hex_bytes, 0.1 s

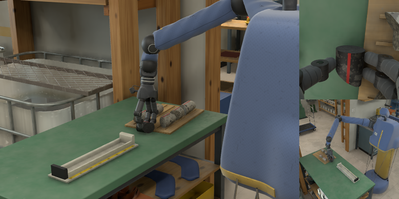R -44 753 2090, -10 98 -19, 50 22 84, 45, tips 0 -33 177, 15 34 178, -15 34 178. Base. Camera 1644, -1 29 96, 100 3 0

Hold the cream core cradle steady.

7FF7FF7F4800800800D1380084E7E78007C57F18007C57F1800800800
